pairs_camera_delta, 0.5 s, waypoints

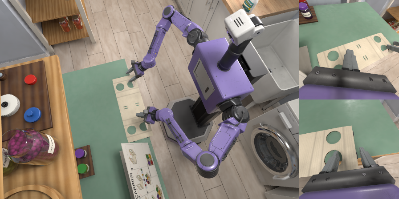R -152 -172 1399, -73 45 52, -31 -89 34, 63. L -67 97 1158, -76 4 65, 26 -89 37, 0. Base. Camera 2039, 3 -37 -93

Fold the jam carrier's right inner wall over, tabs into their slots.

R: position x=+35 y=-19 z=-15 rotation rx=-10.3 ry=-3.2 rz=+7.3 | L: position x=-27 y=-20 z=+62 rotation rx=-0.1 ry=+0.7 rz=+1.8 | base forward=+0 left=+0 turn_left=+0.0
